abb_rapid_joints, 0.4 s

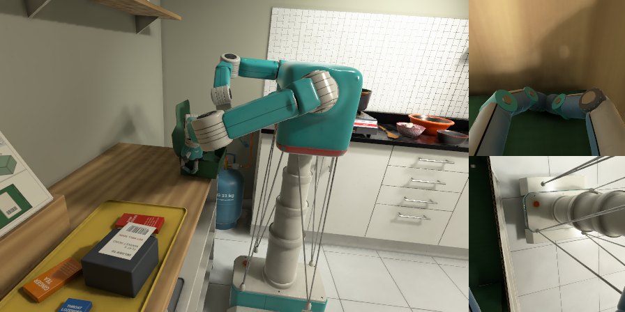R joints 96 15 -92 95 -71 82 142, 291 -1 941, -25 -23 -94, -67 74 0, 126, tips 0 -105 99, 104 0 101, 0 102 102, -104 0 101. L joints 63 34 -75 94 -113 72 115, 449 94 830, 8 -13 -99, 74 68 -3, 19, tips 0 6 118, 7 0 119, 0 -26 120, -25 0 120. Torso joints 485. Base. Camera 201 1055 1303, 7 -93 -37, -99 -10 7
T_ROB_R: MoveAbsJ [96.2,14.8,-92.0,95.1,-70.6,82.0,141.9], vmax, fine, tool0;
T_ROB_R: g_MoveTo 126.1;
T_ROB_R: Set_thumb [0.0,-104.7,99.3];
T_ROB_R: Set_index [103.6,0.0,100.8];
T_ROB_R: Set_middle [0.0,102.1,102.4];
T_ROB_R: Set_ring [-103.7,0.0,100.7];
T_ROB_L: MoveAbsJ [62.8,34.3,-75.5,93.6,-113.2,71.6,114.9], vmax, fine, tool0;
T_ROB_L: g_MoveTo 19.0;
T_ROB_L: Set_thumb [0.0,6.0,118.3];
T_ROB_L: Set_index [6.7,0.0,119.1];
T_ROB_L: Set_middle [0.0,-26.4,120.2];
T_ROB_L: Set_ring [-25.4,0.0,120.0];
Set_torso [484.6];
Set_base [0.0,0.0,0.0];

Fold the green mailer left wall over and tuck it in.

T_ROB_R: MoveAbsJ [95.3,8.7,-92.7,87.5,-71.1,82.0,140.4], vmax, fine, tool0;
T_ROB_R: Set_thumb [0.0,-104.5,98.7];
T_ROB_R: Set_index [105.0,0.0,99.0];
T_ROB_R: Set_middle [0.0,105.0,98.6];
T_ROB_R: Set_ring [-105.0,0.0,98.6];
T_ROB_L: MoveAbsJ [62.7,34.4,-75.4,93.7,-113.2,71.5,114.8], vmax, fine, tool0;
T_ROB_L: g_MoveTo 3.7;
T_ROB_L: Set_thumb [0.0,0.2,114.5];
T_ROB_L: Set_index [-7.3,0.0,109.1];
T_ROB_L: Set_middle [4.0,-20.4,118.2];
T_ROB_L: Set_ring [-18.4,8.0,118.0];
